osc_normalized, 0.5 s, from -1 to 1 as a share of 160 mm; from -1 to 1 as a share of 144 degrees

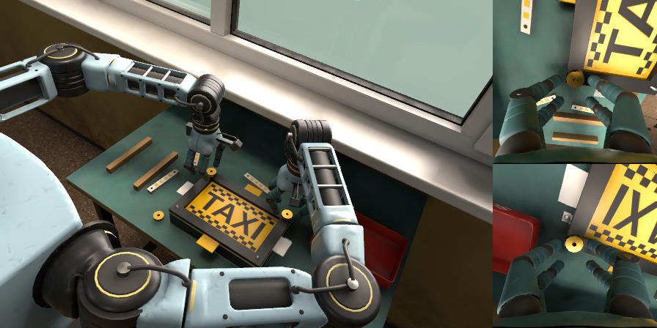R 496 -282 81, 0 0 -100, -37 93 0, 35, tips 19 -26 131, 19 25 131, -19 26 131, -19 -25 131. L 475 -49 81, 0 0 -100, -99 -16 0, 36, tips 19 26 131, 19 -26 131, -19 -25 131, -19 25 131. Base. Camera -11 -420 731, 62 32 -72, 55 -83 10

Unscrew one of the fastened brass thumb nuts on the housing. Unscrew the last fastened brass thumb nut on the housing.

[-0.022, -0.099, -0.017, -0.002, -0.002, -0.356, 0.38, 0.000, 0.000, 0.000, 0.000, 0.000, 0.000, 0.000, 0.000, 0.000, 0.000, 0.000, 0.000, 0.091, -0.048, -0.010, 0.000, 0.003, -0.352, 0.36, 0.000, 0.000, 0.000, 0.000, 0.000, 0.000, 0.000, 0.000, 0.000, 0.000, 0.000, 0.000, 0.000, 0.000, 0.000]
